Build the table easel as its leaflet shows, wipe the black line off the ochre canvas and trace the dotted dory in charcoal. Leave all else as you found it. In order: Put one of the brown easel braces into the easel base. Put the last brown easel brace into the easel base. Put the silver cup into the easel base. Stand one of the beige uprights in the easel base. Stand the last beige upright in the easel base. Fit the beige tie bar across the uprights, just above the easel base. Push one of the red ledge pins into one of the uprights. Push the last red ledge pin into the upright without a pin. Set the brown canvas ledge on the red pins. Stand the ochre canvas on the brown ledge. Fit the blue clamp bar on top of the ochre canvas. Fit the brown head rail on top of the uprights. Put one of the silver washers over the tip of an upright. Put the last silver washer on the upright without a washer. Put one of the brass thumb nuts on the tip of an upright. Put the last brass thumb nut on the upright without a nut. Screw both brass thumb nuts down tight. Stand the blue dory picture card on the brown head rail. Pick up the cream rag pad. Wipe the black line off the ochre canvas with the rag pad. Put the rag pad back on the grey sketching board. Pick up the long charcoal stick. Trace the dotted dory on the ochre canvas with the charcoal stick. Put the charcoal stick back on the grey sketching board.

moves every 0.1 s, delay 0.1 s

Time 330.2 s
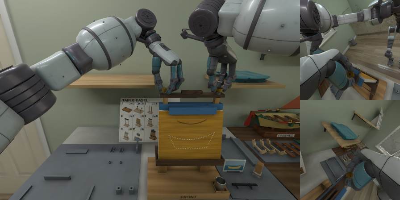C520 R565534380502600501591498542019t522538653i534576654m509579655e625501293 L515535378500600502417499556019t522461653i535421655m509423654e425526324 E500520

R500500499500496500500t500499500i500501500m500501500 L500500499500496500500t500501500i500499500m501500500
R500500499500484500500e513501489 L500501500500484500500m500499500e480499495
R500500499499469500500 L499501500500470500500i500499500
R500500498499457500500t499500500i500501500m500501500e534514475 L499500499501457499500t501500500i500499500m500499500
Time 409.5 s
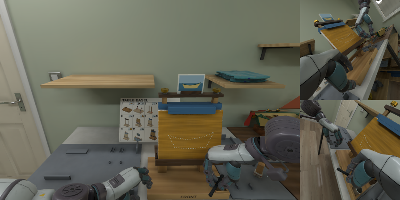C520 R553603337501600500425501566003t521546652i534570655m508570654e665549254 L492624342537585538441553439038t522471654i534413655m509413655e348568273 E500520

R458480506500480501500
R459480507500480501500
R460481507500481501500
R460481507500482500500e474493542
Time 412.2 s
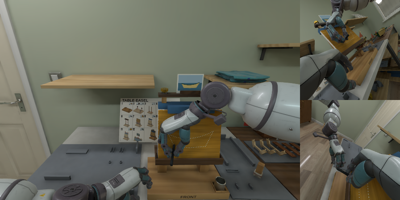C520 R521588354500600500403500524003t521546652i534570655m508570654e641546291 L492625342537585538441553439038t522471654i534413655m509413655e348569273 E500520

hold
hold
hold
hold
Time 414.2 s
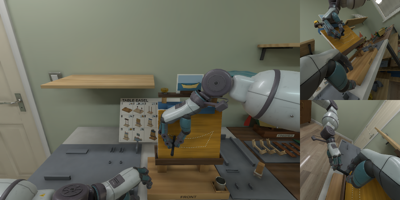C520 R524581355500600500403500524003t521546652i533570655m508570654e642543291 L492625342537585538441553439038t522471654i534413655m509413655e348569273 E500520

R515503500e509501490
R510501501e507502493
Re502501498
R500500501
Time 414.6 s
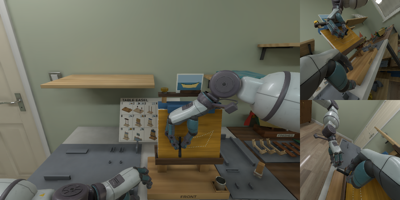C520 R528581355500600500403500524003t521546652i533569654m510570654e644544288 L492624342537585538441553439038t522471654i534413655m509413655e348568273 E500520

hold
hold
hold
hold
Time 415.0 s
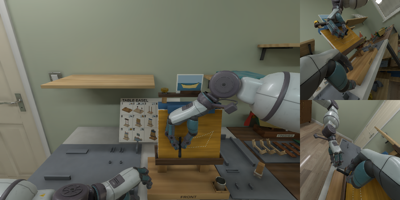C520 R528582356500600500403500524003t521546652i533569654m510570654e644544288 L492625342537585538441553439038t522471654i534413655m509413655e348569273 E500520

R500500500
hold
hold
hold
hold
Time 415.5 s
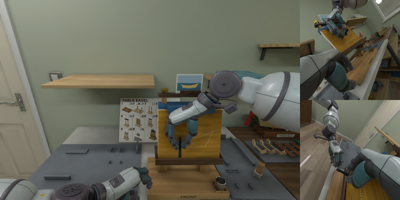C520 R528582355500600500403500524003t521546652i533569654m510570654e644544288 L492625342537585538441553439038t522471654i534413655m509413655e348569273 E500520

hold
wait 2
R505500501t503530487i497483493
R509500501
R514500500
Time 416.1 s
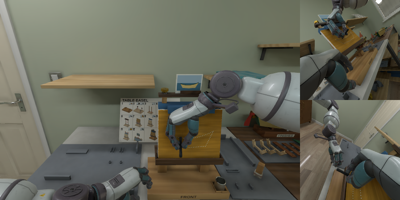C520 R530581356500600500403500524003t521546652i533569654m510570654e645544287 L492625342537585538441553439038t522471654i534413655m509413655e348569273 E500520

R516501500
R518501500
R518501501
R517500501
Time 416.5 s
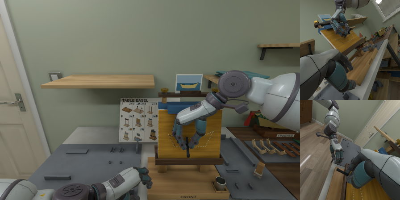C520 R536582356500600500403500524003t521546652i533569655m510570654e649545283 L492625342537585538441553439038t522471654i534413655m509413655e348569273 E500520

R517499501
R516497501
R517497501e507496490
R517496502
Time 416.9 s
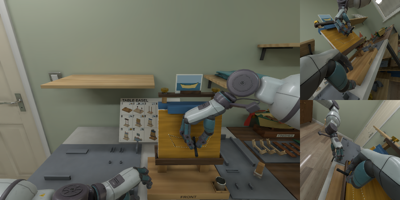C520 R543581356500600500403500524003t521546652i533569654m510570654e651545279 L492625342537585538441553439038t522471654i534413655m509413655e348569273 E500520

R517495502
R516496502500500500500
R516496502
R516495502
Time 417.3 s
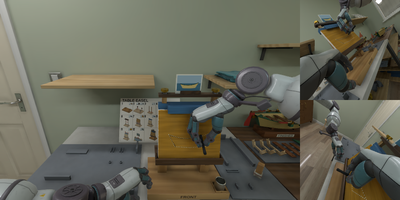C520 R550579357500600500403500524003t521546652i533569654m510570654e654545276 L492625342537585538441553439038t522471654i534413655m509413655e348569273 E500520

R516494502
R515493502t504530487m497484491
R515493502
R516493502
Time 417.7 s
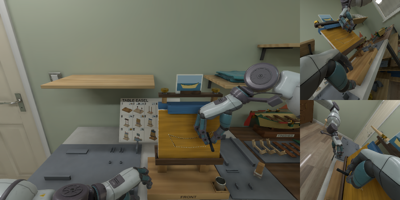C520 R557576357500600500403500524003t521546652i533569655m508570654e656545273 L492625342537585538441553439038t522471654i534413655m509413655e348569273 E500520

R514494502
R508497497
R501500492
R494502489e503498495
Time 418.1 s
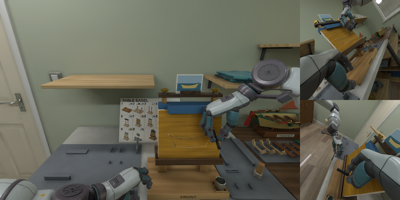C520 R560575356500600500403500524003t521546652i533569655m507570654e657545270 L492625342537585538441553439038t522471654i534413655m509413655e348569273 E500520

R488503489e501496498
R476508491
R466513494
R460517497
